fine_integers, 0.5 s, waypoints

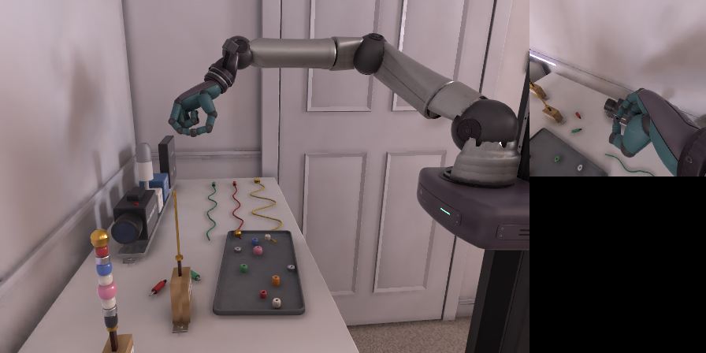R 661 -54 261, -8 42 -91, 98 18 0, 3, tips 18 34 106, 19 58 108, 6 45 63, -10 42 56, -22 41 51. Base. Camera 498 729 401, 1 -96 -28, -100 -1 0
66134,-5409,26062,-17786,-21364,-3952,280,1781,3355,10617,1864,5811,10811,649,4459,6273,-1040,4200,5609,-2168,4093,5121,0,0,0

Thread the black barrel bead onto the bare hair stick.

66067,-5344,26113,-17777,-21358,-3973,0,1850,3942,10311,1977,5124,10470,649,4462,6264,-1062,4223,5567,-2112,4059,5122,-304,5240,4
